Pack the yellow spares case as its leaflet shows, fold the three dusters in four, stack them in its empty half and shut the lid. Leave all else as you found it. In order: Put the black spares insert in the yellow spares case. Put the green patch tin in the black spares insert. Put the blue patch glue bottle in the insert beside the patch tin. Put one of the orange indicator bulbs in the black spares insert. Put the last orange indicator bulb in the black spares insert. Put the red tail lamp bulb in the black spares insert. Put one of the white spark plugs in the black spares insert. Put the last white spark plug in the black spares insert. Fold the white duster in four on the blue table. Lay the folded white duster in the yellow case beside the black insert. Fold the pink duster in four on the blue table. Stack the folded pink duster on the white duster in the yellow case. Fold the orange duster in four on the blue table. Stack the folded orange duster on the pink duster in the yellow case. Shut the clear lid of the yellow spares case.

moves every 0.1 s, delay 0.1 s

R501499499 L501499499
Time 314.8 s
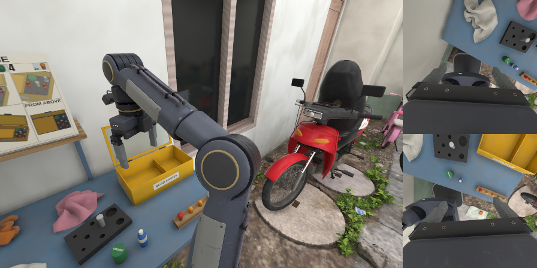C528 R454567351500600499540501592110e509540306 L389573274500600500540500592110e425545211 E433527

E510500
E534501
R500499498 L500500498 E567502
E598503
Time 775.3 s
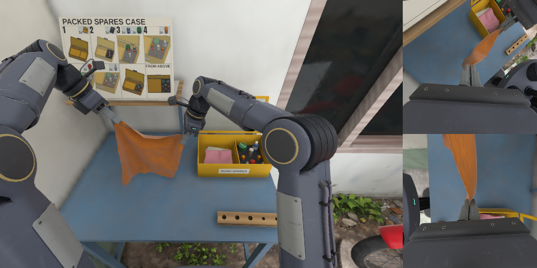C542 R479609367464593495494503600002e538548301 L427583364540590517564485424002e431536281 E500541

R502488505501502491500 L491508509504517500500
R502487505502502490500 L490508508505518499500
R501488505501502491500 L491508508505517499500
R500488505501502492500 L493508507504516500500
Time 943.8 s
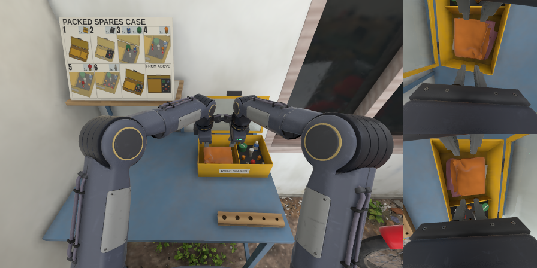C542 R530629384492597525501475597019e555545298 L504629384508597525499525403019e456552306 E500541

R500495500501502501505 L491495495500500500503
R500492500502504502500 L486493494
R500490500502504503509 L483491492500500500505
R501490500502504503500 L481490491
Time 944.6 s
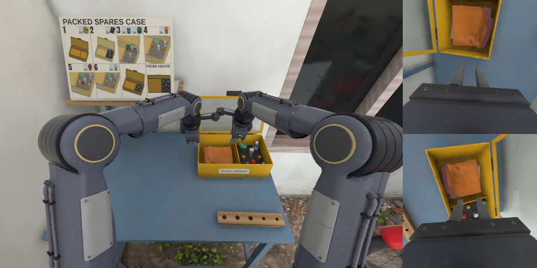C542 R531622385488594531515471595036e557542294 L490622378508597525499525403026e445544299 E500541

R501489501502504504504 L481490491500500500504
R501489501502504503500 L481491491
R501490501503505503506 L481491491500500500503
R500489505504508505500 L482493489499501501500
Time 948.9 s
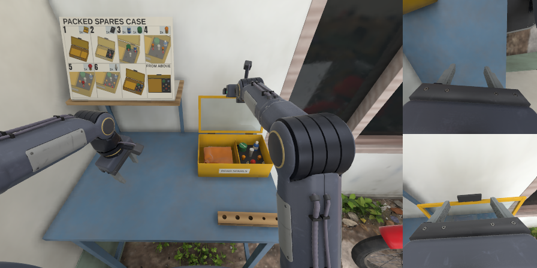C542 R537587423501550587600500499097e538543295 L436617338504599514470515406068e419534256 E500541

R501505508
R501505508
R500504508
R500505508500500500495
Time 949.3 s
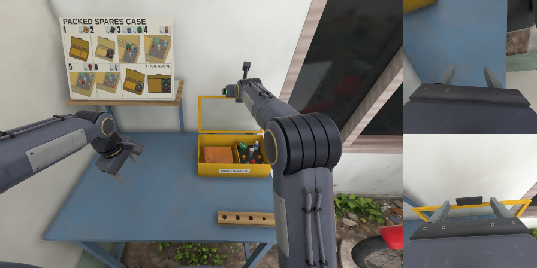C542 R537590427501550587600500499094e537546299 L436617338504599514470515406068e419534256 E500541

R501504508
R501505508
R500503506
R500501504
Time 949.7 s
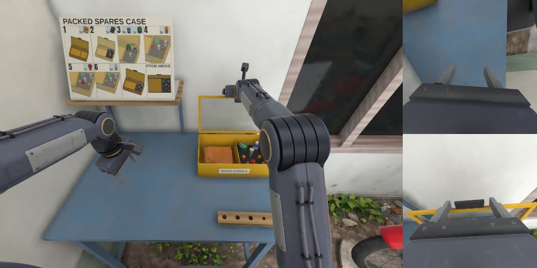C542 R537592431501550587600500499092e537549303 L436617338504599514470515406068e419534256 E500541

R501500501
hold
hold
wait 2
R500499499500500500497
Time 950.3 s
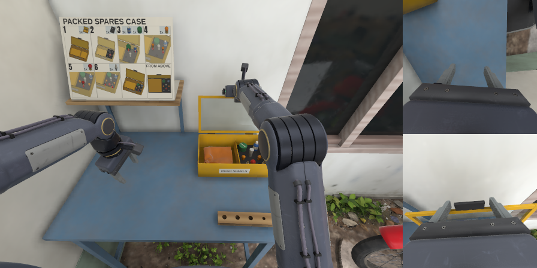C542 R537592432501550587600500499092e537549303 L436617338504599514470515406068e419534256 E500541

hold
hold
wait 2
R501499499500500500497
hold
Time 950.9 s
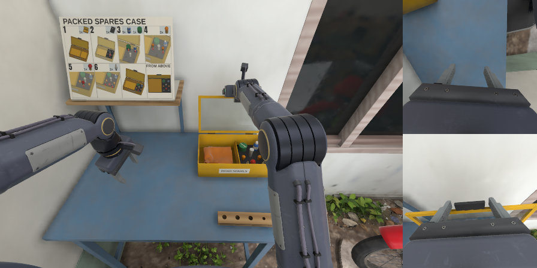C542 R537592432501550587600500499086e537549303 L436617338504599514470515406068e419534256 E500541

R501499499500500500497
hold
R500499498500500500497
hold
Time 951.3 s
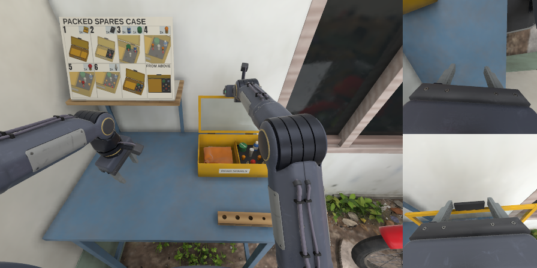C542 R537592432501550587600500499080e537549303 L436617338504599514470515406068e419534256 E500541

R501499499500500500497
hold
R500499499500500500497
hold
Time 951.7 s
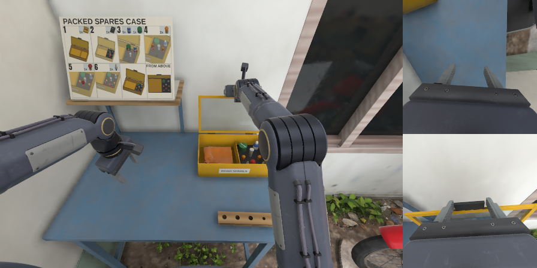C542 R537592432501550586600499499074e537549303 L436617338504599514470515406068e419534256 E500541

R500499499501500500497
hold
R501499498500500500497
hold
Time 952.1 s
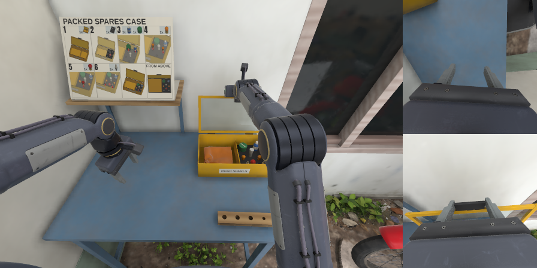C542 R537592432501550587600499499070e537549303 L436617338504599514470515406068e419534256 E500541

R501499499500500500497
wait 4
R501499499500500500510
hold
hold
hold
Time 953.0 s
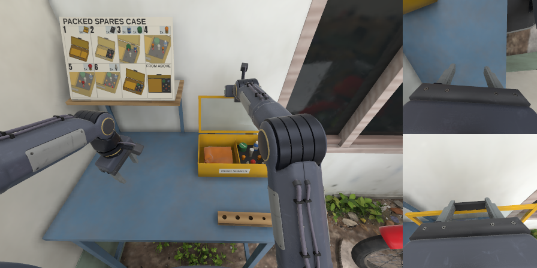C542 R537592432502550587600500499072e537549303 L436617338504599514470515406068e419534256 E500541

R501499498
hold
hold
hold
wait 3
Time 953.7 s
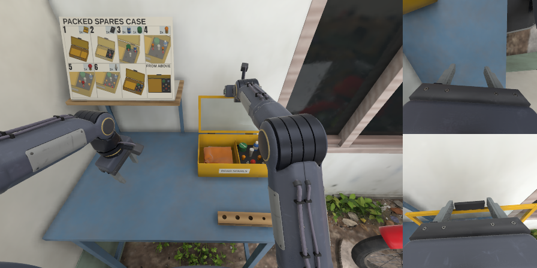C542 R537592432502550587600499499080e537549303 L436617338504599514470515406068e419534256 E500541

R500500499
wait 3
R500499500
R500499501
R501499502
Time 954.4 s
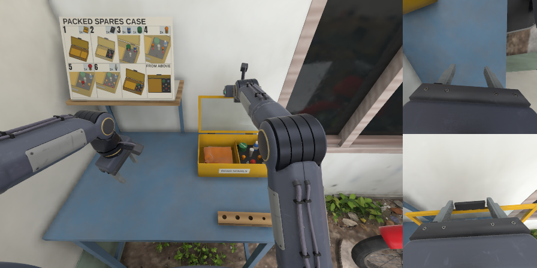C542 R536592432502550587600499499080e537550304 L436617338504599514470515406068e419534256 E500541

R501499502
hold
hold
hold
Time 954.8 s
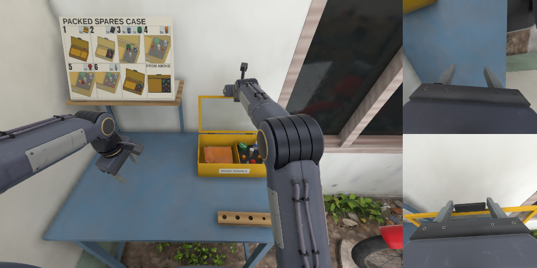C542 R537592433502550587600499499080e537550304 L436617338504599514470515406068e419534256 E500541

R501499499500500500497
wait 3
R500499498500500500497
hold
R500499499500500500497
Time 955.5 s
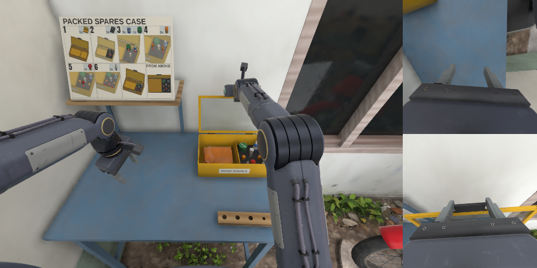C542 R537592433501550587600499499074e537550304 L436617338504599514470515406068e419534256 E500541

hold
R501499499500500501497
hold
R501499498500500500497
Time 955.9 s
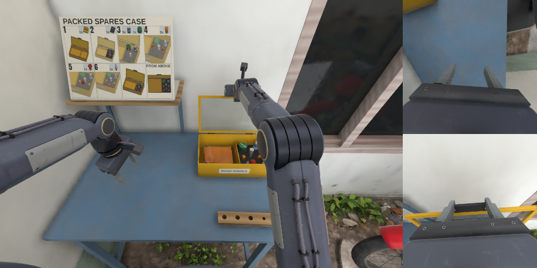C542 R537592433501550587600500499070e537550304 L436617338504599514470515406068e419534256 E500541

hold
R500499499500500500497
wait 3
R501499496
R501498493
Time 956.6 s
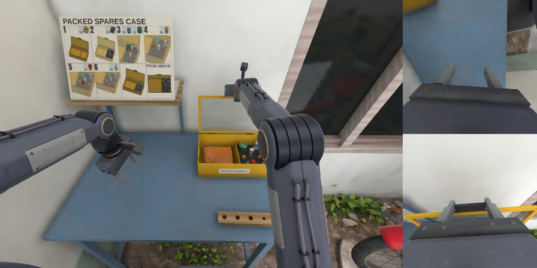C542 R537592433501550586600500499070e537550304 L436617338504599514470515406068e419534256 E500541

R500498490
R500498488
R500497486
R500497484
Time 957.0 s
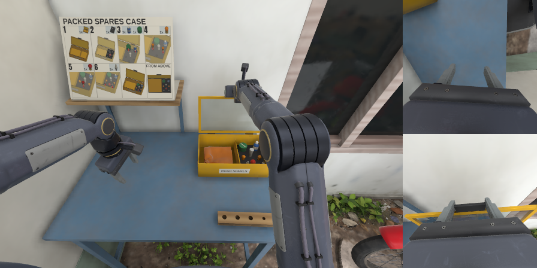C542 R537591429501550587600500498070e537547300 L436617338504599514470515406068e419534256 E500541

R500497483
R500498482
R500498483
R500498483
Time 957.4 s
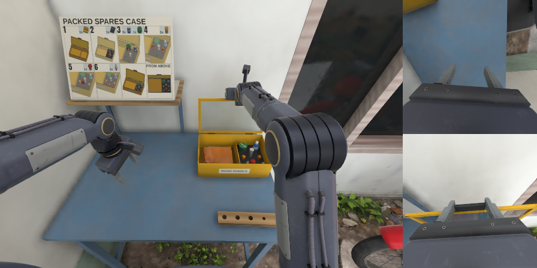C542 R536591422501550587600500498070e537542294 L436617338504599514470515406068e419534256 E500541

R500499482
R500499482
R500500483
R500500483
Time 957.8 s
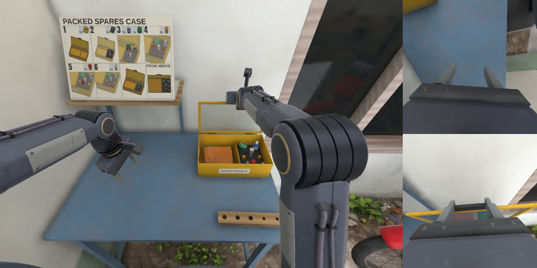C542 R536591415502550587600500498070e537539288 L436617338504599514470515406068e419534256 E500541

R500501482
R500501483
R500502483
R500502483
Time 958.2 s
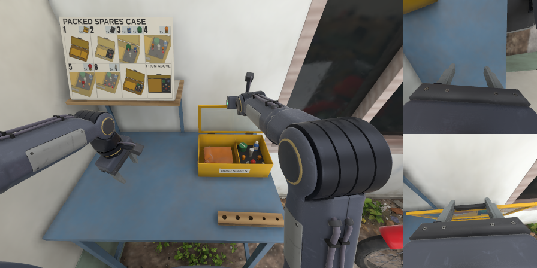C542 R536592408502550587600500498070e537536282 L436617338504599514470515406068e419534256 E500541

R500503483
R500503483
R500504482
R500504483
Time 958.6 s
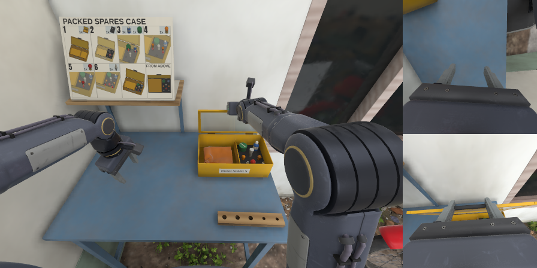C542 R536594401502550587600500498070e536534276 L436617338504599514470515406068e419534256 E500541

R500505483
R500505484
R500506484
R500506484
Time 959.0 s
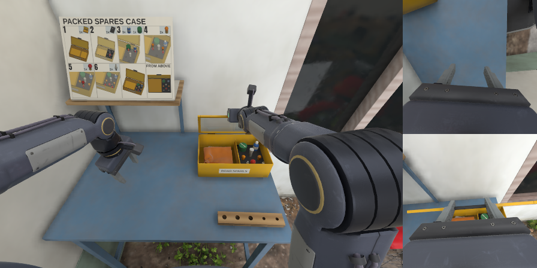C542 R536597394502550587600500498070e535533272 L436617338504599514470515406068e419534256 E500541

R500507484
R500507484
R500508484
R500508485
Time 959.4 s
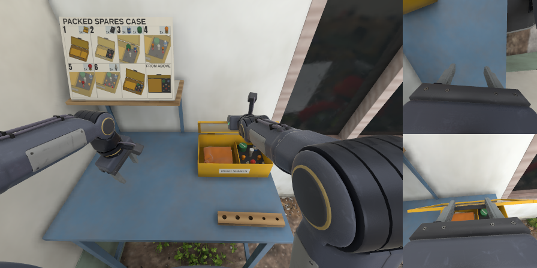C542 R536601388501550587600500498070e534532268 L436617338504599514470515406068e419534256 E500541

R500509485
R500509486
R500510486
R500510486
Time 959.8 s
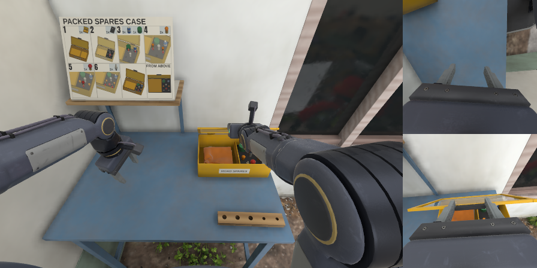C542 R536605383501550587600500498070e533532266 L436617338504599514470515406068e418534256 E500541

R500511487
R500511487
R500512487
R500511488
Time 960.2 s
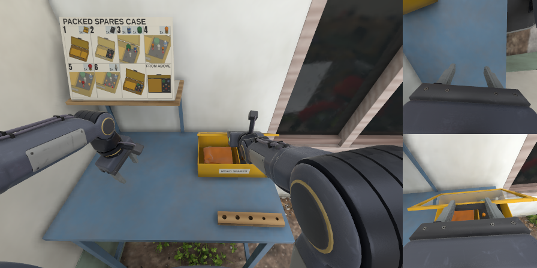C542 R536610378501550587600500498070e531532265 L436617338504599514470515406068e419534256 E500541

R500512489
R500512489
R500513489
R500513489
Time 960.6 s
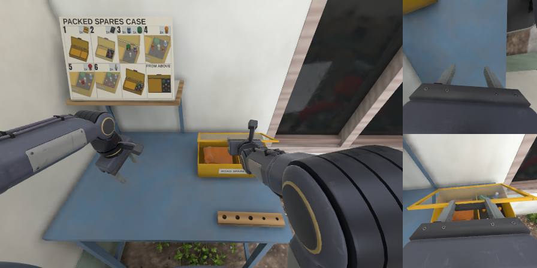C542 R536616373501550587600500498070e530533266 L436617338504599514470515406068e419534256 E500541

R500511491500500500500
R500510492
R500508494
R500505495
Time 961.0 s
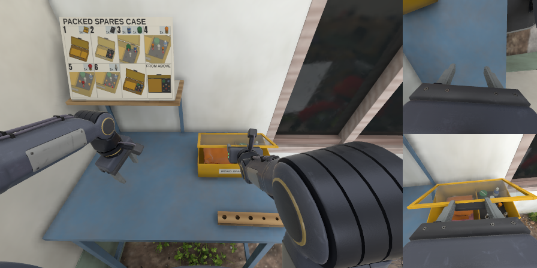C542 R536621370501549587600500498070e528533268 L436617338504599514470515406068e419534256 E500541

hold
hold
hold
R500500497
R500502496
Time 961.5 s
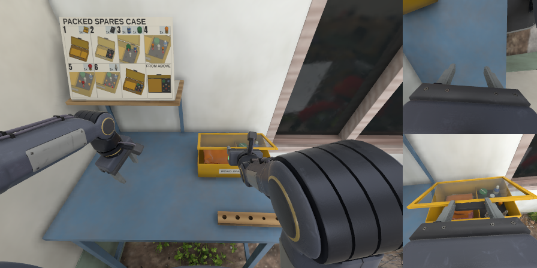C542 R536622370501549587600500498070e528534269 L436617338504599514470515406068e419534256 E500541

R500505495
R500507494
R500509494
R500510494
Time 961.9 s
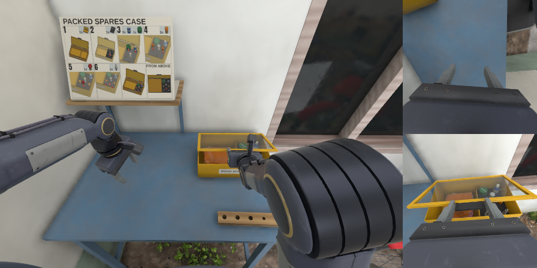C542 R536625369501549587600500498070e526534271 L436617338504599514470515406068e419534256 E500541

R500511494
R500511494
R500511494
R500511494
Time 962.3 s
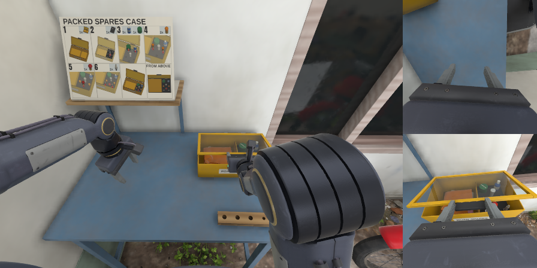C542 R536630367502549587600500498070e524536274 L436617338504599514470515406068e419534256 E500541

R500512495
R500512495
R500511495
R500512495
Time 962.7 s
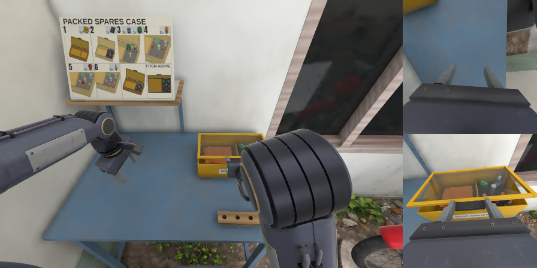C542 R536635366502549587600500498070e521539279 L436617338504599514470515406068e419534256 E500541

R500512496
R500512496
R500511496
R500509497
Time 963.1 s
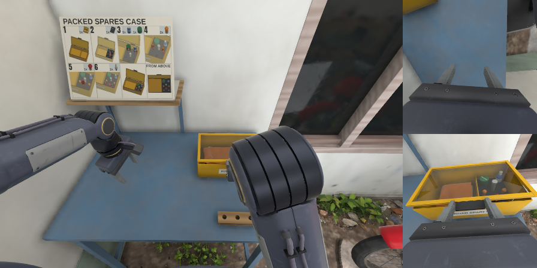C542 R536641365502549587600500498070e519542284 L436617338504599514470515406068e419534256 E500541

R500506497
R500504497
hold
hold
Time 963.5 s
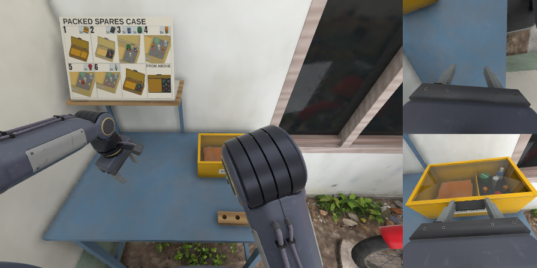C542 R536643365502549587600500498070e518543286 L436617338504599514470515406068e419534256 E500541

R500502497
R500503497
R500504497
R500505497
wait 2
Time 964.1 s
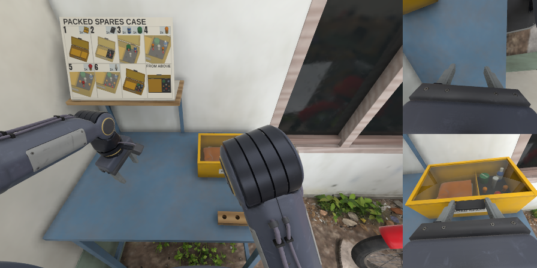C542 R536643365502548588600500498070e517544286 L436617338504599514470515406068e419534257 E500541

R501504498498500500525
hold
hold
hold
hold
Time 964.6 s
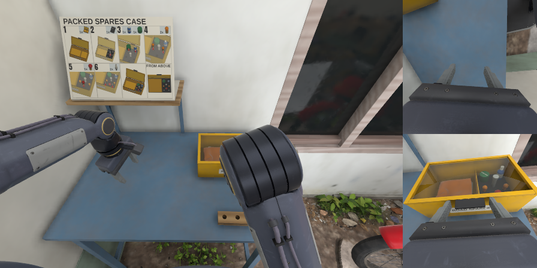C542 R536644365502550587600499498095e517544287 L436617338504599514470515406068e419534257 E500541

hold
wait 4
R500499498500500500504
R500498493
R500496489500500500508
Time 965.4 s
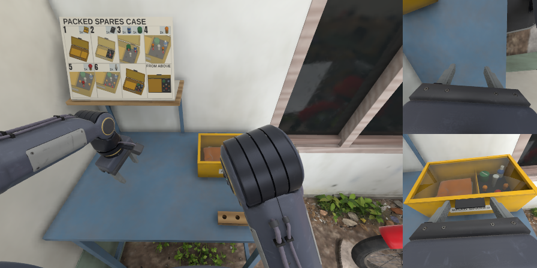C542 R536644364502550587600499498095e518543286 L436617338504599514470515406068e419534257 E500541

R501495487
R501496486500500500511
R500496486 L501499499
R500495487500500500504
